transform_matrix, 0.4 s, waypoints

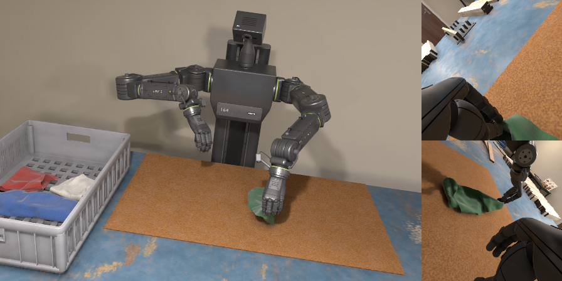R 463 -112 138, 4 4 -100, 70 71 5, 38, tips 13 14 104, 18 65 105, 4 64 105, -11 65 103, -23 67 92. L 715 135 68, -9 1 -100, -98 20 9, 0, tips 11 -33 104, 17 -43 106, 3 -43 106, -11 -38 103, -23 -40 92. Base. Camera 1864 26 807, -91 -7 -41, -12 99 10
right matrix: -0.712 0.702 0.035 0.463 0.703 0.711 0.036 -0.112 0.000 0.050 -0.999 0.138; gripper: 0.038; thumb: 0.013 0.014 0.104; index: 0.018 0.065 0.105; middle: 0.004 0.064 0.105; ring: -0.011 0.065 0.103; little: -0.023 0.067 0.092
left matrix: -0.200 -0.976 -0.089 0.715 -0.980 0.200 0.014 0.135 0.004 0.090 -0.996 0.068; gripper: 0.000; thumb: 0.011 -0.033 0.104; index: 0.017 -0.043 0.106; middle: 0.003 -0.043 0.106; ring: -0.011 -0.038 0.103; little: -0.023 -0.040 0.092
base: 0.000 0.000 0.000

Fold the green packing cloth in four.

right index: 0.018 0.064 0.105; middle: 0.004 0.065 0.106
left matrix: -0.200 -0.976 -0.085 0.726 -0.980 0.199 0.014 0.134 0.003 0.087 -0.996 0.053; thumb: 0.015 -0.054 0.094; index: 0.017 -0.030 0.100; middle: 0.004 -0.035 0.102
